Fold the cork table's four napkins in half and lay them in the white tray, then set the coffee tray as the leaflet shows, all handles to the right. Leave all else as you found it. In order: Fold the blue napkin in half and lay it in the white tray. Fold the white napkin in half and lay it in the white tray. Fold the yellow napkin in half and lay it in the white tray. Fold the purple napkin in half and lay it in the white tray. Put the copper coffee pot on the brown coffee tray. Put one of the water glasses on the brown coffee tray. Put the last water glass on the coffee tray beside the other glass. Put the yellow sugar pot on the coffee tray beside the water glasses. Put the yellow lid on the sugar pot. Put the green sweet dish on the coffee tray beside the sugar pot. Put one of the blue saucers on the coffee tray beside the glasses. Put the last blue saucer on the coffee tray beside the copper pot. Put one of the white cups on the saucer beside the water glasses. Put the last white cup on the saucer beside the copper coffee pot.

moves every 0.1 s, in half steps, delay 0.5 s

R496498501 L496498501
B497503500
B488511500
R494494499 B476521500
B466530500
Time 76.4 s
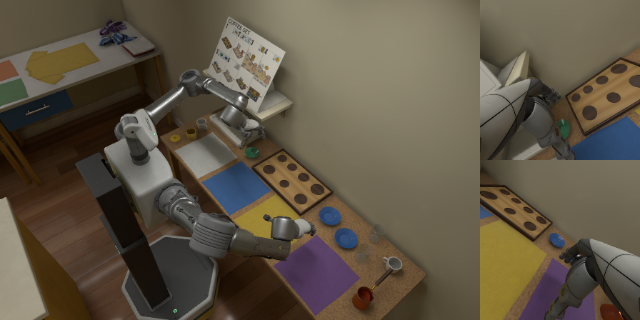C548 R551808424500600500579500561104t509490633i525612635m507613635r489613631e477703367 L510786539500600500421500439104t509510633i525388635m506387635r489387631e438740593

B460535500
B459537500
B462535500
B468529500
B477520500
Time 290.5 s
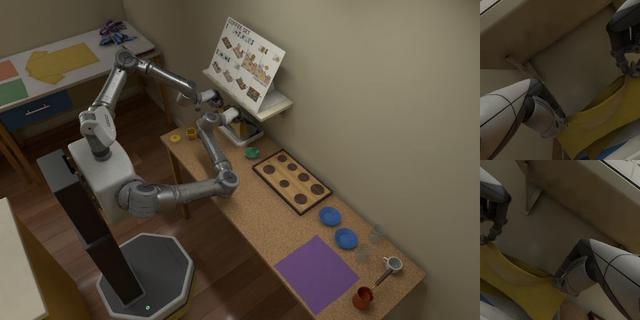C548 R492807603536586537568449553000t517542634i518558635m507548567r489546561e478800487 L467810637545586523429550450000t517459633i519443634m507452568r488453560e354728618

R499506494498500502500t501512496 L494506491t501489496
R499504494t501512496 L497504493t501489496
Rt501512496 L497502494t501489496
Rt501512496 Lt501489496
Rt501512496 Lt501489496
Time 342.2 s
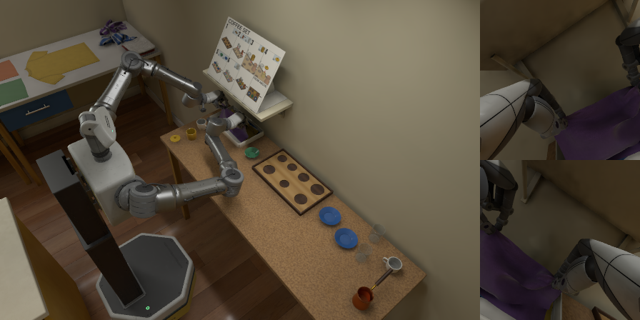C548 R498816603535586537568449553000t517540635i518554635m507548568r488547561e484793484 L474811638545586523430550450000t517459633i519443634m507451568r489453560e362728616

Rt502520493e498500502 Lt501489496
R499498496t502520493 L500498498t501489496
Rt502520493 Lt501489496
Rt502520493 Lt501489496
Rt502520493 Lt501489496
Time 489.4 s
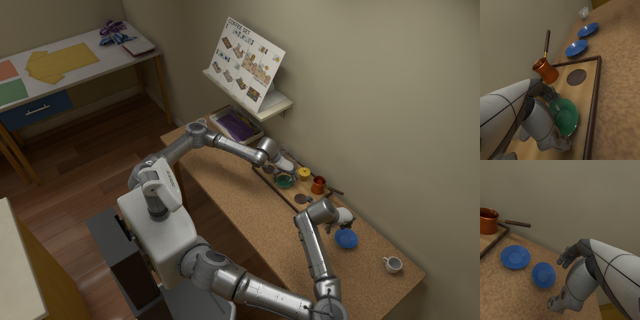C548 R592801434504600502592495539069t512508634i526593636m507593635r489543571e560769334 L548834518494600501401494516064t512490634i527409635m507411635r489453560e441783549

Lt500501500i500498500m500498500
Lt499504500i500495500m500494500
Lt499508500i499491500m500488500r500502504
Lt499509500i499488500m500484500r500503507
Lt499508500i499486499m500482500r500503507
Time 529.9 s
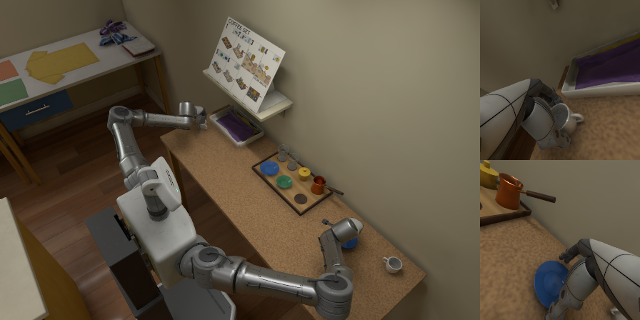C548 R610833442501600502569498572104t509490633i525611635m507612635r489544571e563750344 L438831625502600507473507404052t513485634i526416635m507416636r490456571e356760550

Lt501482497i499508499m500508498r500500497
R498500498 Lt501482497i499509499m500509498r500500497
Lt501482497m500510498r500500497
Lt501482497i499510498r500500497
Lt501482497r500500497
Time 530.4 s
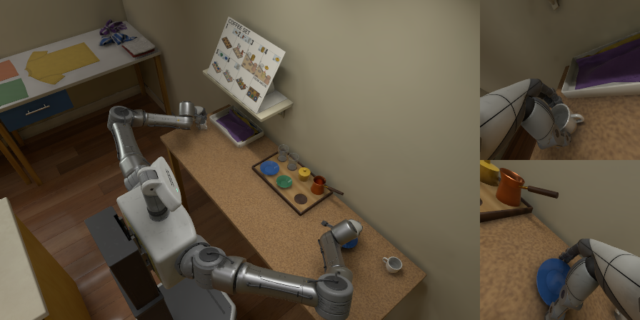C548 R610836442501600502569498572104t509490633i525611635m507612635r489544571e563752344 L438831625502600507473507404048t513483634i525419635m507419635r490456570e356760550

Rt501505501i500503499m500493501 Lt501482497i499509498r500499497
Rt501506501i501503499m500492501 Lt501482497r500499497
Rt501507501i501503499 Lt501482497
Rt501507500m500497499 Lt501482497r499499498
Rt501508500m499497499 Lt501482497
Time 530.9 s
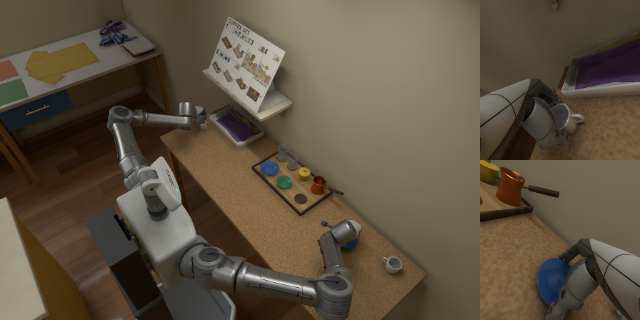C548 R610837442501600502569498572104t509490633i525611635m507612635r489544571e563753345 L438832625502600507473507404046t513482634i526420635m507419635r490456565e356760550

Rt501509501m499496500 Lt501482497r500498499
Rt502514501m499493500 Lt501482497
Rt503517501m500492500 Lt501482497
Rt503516500m501492500 Lt501482497
Ri501501499m502492500 Lt501482497
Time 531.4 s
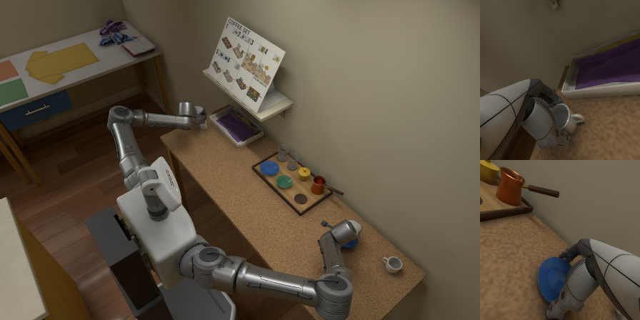C548 R610837442501600502569498572097t510497634i526614634m507606635r489544571e563753345 L438832625502600507473507404046t513482634i526420635m507419635r489455561e356760550

Lt501481497
Lt501482497
Ri499496501 Lt501482497
R499500496t499492500i500501500m500500501 Lt501481497
Lt501481497
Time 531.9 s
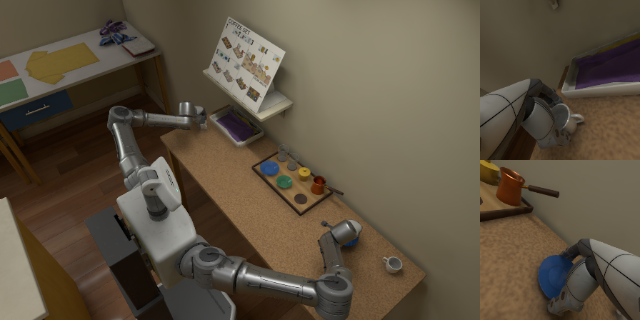C548 R610837442501600502569498572090t511505634i527616634m506606635r489544571e563753345 L438831625502600507473507404046t513482634i526420635m507419635r489453560e356760550

Rt499491499m500500499 Lt501482497
Rt499493499 Lt501481497
Rt500498500i500501500m500500499 Lt501481497
Rt500502500 Lt501482497
Rm500500501 Lt501482497
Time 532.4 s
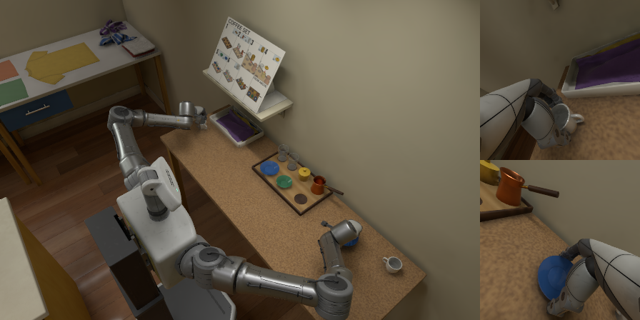C548 R610837442501600502569498572094t510500634i528615634m507606635r489544571e563753344 L438832625502600507473507404046t513482634i526420635m507419635r489453560e356760550

Lt501481497
Lt501481497
Lt501481497
Lt501482497
R500498498 Lt501482497
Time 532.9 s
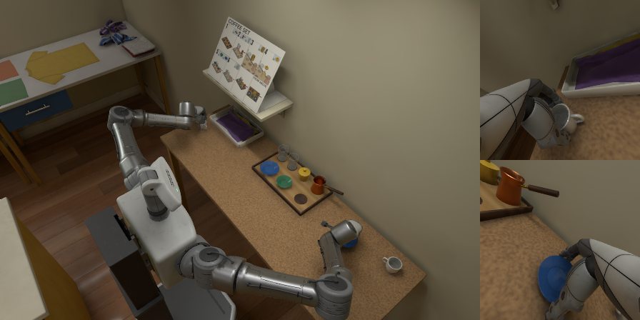C548 R610837442501600502569498572100t510495633i528616634m507606634r489544571e563753344 L438831625502600507473507404046t513482634i526420635m507419635r489453560e356760550

Lt501481497
Lt501481497
Lt501481497
Lt501482497
Lt501481497
Lt501481497
Lt501481497
Lt501482497
Ri498496501 Lt501481497
Lt501481497m499509498
Ri499496501 Lt501481497
Ri500495501 Lt501481497
Ri500495501 Lt501481497
Ri499495501 Lt501481497
Ri499495500 Lt501481497
Rt500501501 Lt501481497
Rt500502501i499495501 Lt500481497
Rt501504501i499491501 Lt500481497
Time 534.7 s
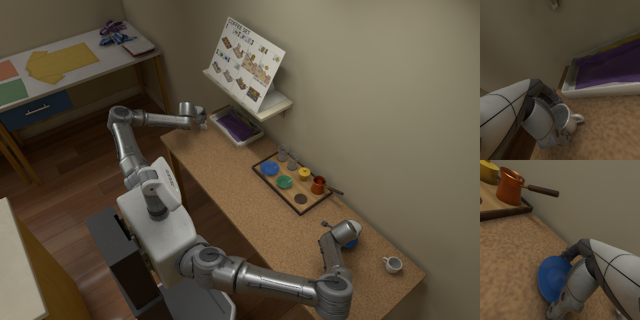C548 R610837442501600502569498572096t510496633i526610635m507606635r489544571e563753344 L438831625502600507473507404046t513482634i526420635m506420635r489453560e356760550

Rt501505500i500489501 Lt500481497
Lt500481497
Rt501507501 Lt500481497
Rt502510501m500496500 Lt500481497
Rt502511500 Lt500481497
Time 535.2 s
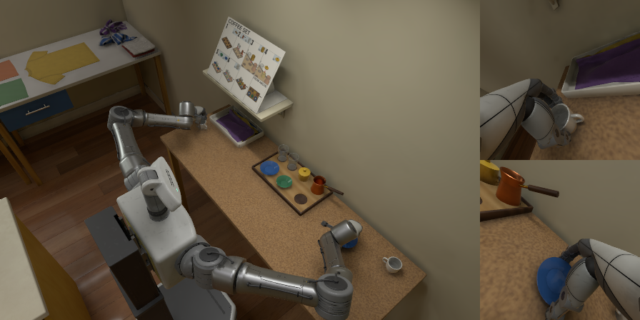C548 R610837442501600502569498572095t509494633i525605635m507606635r489544571e563753345 L438831625502600507473507404046t513482634i526420635m506420635r489453560e356760550

Lt500481497
Rt501508500i498489501m500498500 Lt500481497
Rt501505500i498487501m499496500 Lt500481497m501508498
Rm499495500 Lt500481497
Ri499487502m499493501 Lt500481497
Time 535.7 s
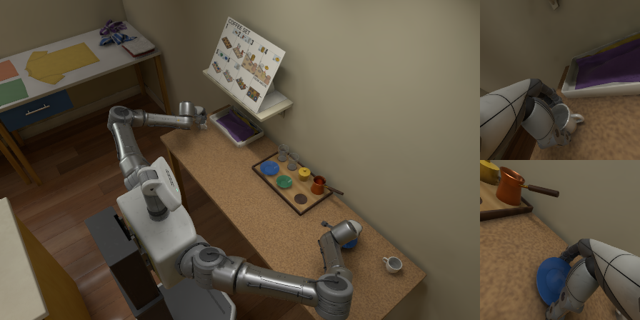C548 R610837442501600502569498572092t510496633i526603635m507604635r489544571e563753344 L438831625502600507473507404046t513482634i526420635m506420635r489453560e356760550

Lt500481497
Lt500481497
Lt500481497
Lt500481497
Lt500481497
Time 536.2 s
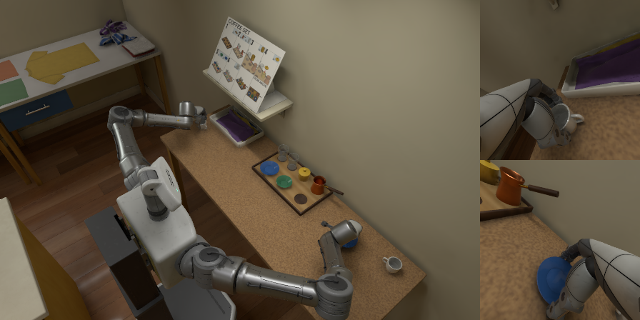C548 R610837442501600502569498572089t510498633i525604635m506602635r489544571e563753344 L438831625502600507473507404046t513482634i526420635m507420635r489453560e356760550

Lt500481497
Lt500481497
R500496498 Lt500481497
R500492498 Lt500481497
R500490498 Lt500481497
R498490498 Lt500481497
R498492498 Lt500481497
Lt500481497
Lt500481497
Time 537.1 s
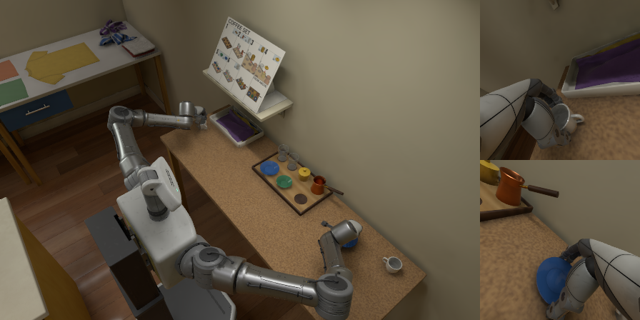C548 R610837442501600502569498572089t510497633i526604635m506600636r489544571e563753344 L438831625502600507473507404046t513482634i526420635m507420635r489453560e356760550

Lt500481497
Lt500481497
Lt500481497
R500496498 L500496498t500481497
R500490498 L500484498t500481497
R500480498 L499466496t500481497i499508499
R498470498 L499448494t500481497
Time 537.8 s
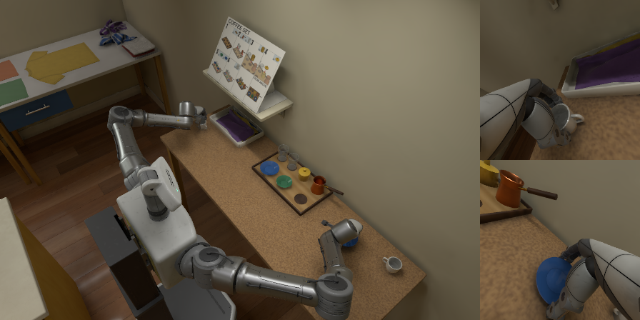C548 R610835442501600502569498572089t510497633i526604635m505600636r489544571e563752344 L438831625502600507473507404046t513482634i526420635m507420635r489453560e356760550

R496464499 L504440491t500481497
R489464504 L517446474500502500500t500482497
R480468514500498500500 L534458457500506500500t500482497
R474480521500494500500 L542478445498506500500t500482497
R472490524500490500500e504490520 L545492440498506500500t500482497
R468496527500488500500 L547496438500508500500t500482497
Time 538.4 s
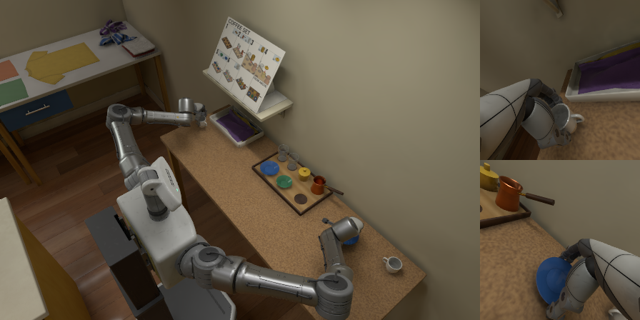C548 R610831442501600502569498572089t510497633i526604635m505600636r489544571e562750344 L439824624502600507473508404046t513482634i526420635m507419636r489453560e355757550

R465498527500490500500 L547498438500508500500t500482497
R465498527500490500500 L547498438500506500500t500482497
R467498527500490500500 L547498438498506500500t500482497e525518513
R465496529500490500500 L549498437498506500500t500482497e527520515
R465498529500490500500 L549496437500508500500t500482497e529522515
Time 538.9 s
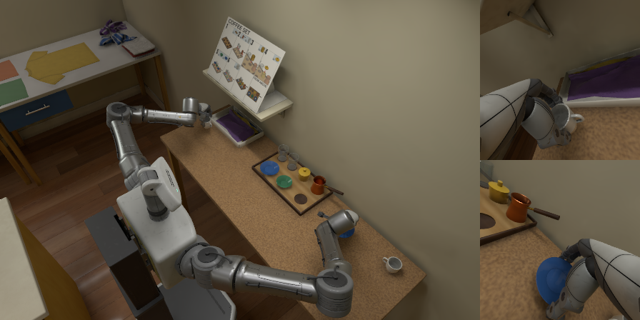C548 R604825447501600502565498576088t510497633i526604635m505600636r489544571e562746345 L449817612502600507468507406046t513482634i526420636m507419636r489453560e356754550

R465498529500492500500 L547498438500508500500t500482497e531524514
R465498527500492502500 L547500438498506500500t500482497
R465496527500490502500e506496529 L547496440498506500500t500481497
R465496529500490500500 L549496439500508500500t500481497
R467498527500490500500 L552498441500506500500t500482497
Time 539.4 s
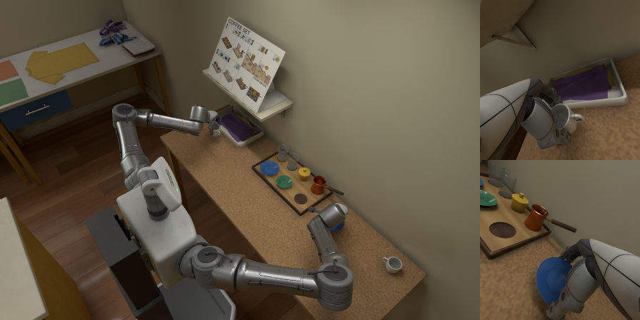C548 R595825456501600502558498582088t510497633i526604635m505600636r489544571e564746350 L462817595503600507462507408046t513482634i526420636m507419636r489453560e361759552

R465500527500490500500 L554500443500504500500t500482497
R467498531502490500500 L556498444500506500500t500482497
R469498530502488500500 L557500448t500482497
R472498532500488502500 L555500448498504500500t500482497
R472496534501488504500 L555498448500506500500t500482497
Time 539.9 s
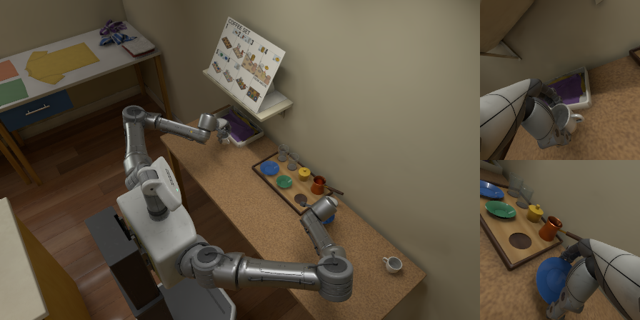C548 R586825464501600501551498586088t510497633i526604635m505600636r489544571e565746356 L475817579503600506456507410046t513482634i526420636m507419636r489453560e370764556

R474496534501488504500 L557498448500506500500t500482497
R476496533502488502500e501494536 L557498448500504500500t500482497
R479498530502488502500 L557498448500504498500t501482497
R479496530501486504500 L557500446500504498500t501482497
R479496530501486504500 L557500448500506500500t501482497e576516491
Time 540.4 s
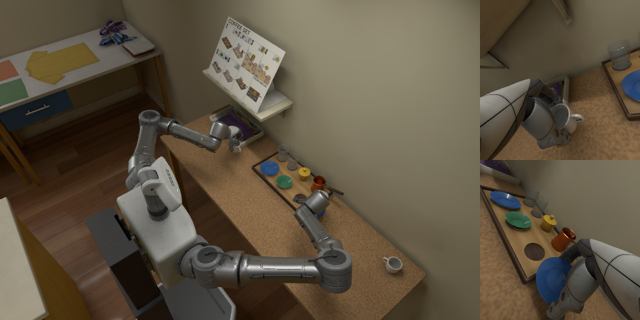C548 R578825473500600502541499591088t510497633i526604635m505600636r489544571e566748363 L490817565503600506453507412046t513482634i526420636m507419636r489453560e387773559

R480498532503486504500 L559498450t501482497e579510489
R485500527502488502500 L563500457t501482497e577508487
R484502523500488502500 L567502467500498498500t501482497
R487508525500492502500 L569502478500494498500t501482497
R487516527500496502500 L569506489502490500500t501482497
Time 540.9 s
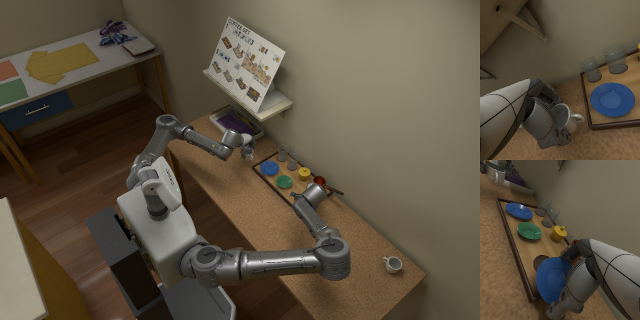C548 R572825482496600502530499596088t510497633i526604635m505600636r489544571e566746371 L506818551503600506449507414046t513482634i526420636m507419636r489453560e406780559

R492522522 L560514496502490500500t501481497
R495524515 L546520497500492498500t501482497
R498518511 L522524498t501482497
R497512507 L504522499t501482497
L496514501t501481497
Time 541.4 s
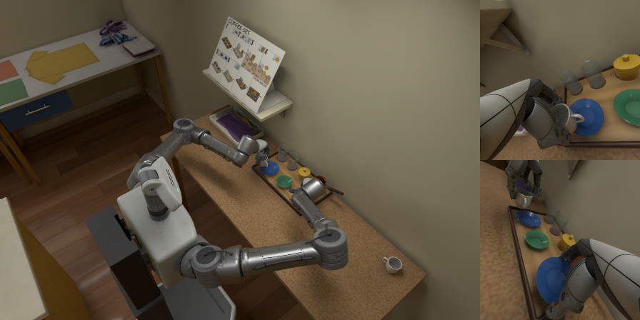C548 R568827490494600502520499598088t510497633i526604635m505600636r489544571e566746380 L524819542503600506451507413046t513482634i526420636m507419636r489453560e427782554

Lt501481497
R498498498 L498498498t501482497
Lt501482497
Lt501482497
Lt501481497
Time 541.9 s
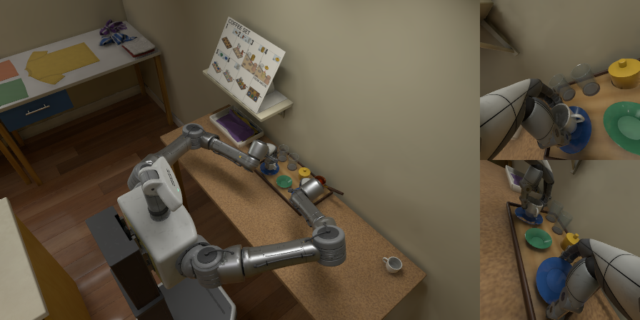C548 R567832494494600502520499598088t510497633i526604635m505600636r489544571e566750385 L533825542503600506455506411046t513482634i526420636m507419636r489453560e437786550

R498498500 Lt501481497
R496498501 Lt501482497
L498498500t501482497
Lt501482497
Lt501481497
L498496498t501481497
Lt501482497
R498500498 Lt501482497
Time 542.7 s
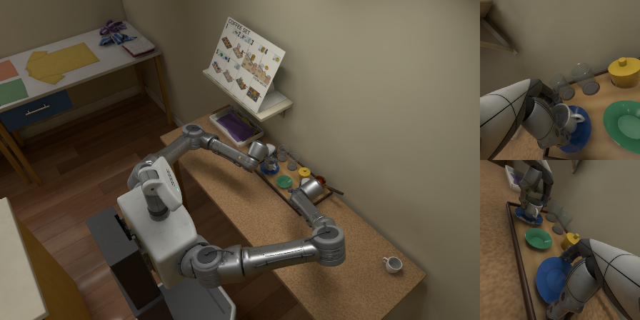C548 R567832494494600502520499598088t510497633i526604635m505600636r489544571e566751385 L533825542503600506455507411046t513482634i526420636m507419636r489453560e437787550

R497502496 L498498498t501481497
R497502496 Lt501481497
R497502496 Lt501482497
R498502498 Lt501482497
R498502498 Lt501481497
R498502498 Lt501481497
R498502498 Lt501481497
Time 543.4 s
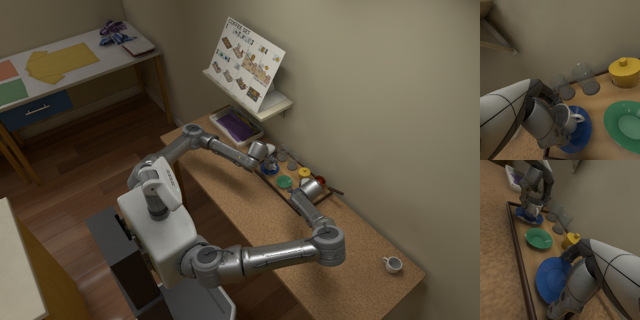C548 R567833494494600502520499598088t510497633i526604635m505600636r489544571e566751385 L533825542503600506455507411046t513482634i526420636m507419636r489453560e436787550

R498502498 Lt501482497
Rm502503499 Lt501482497
Rm503505498 Lt501481497
Rm503507498 Lt501481497
Lt501481497
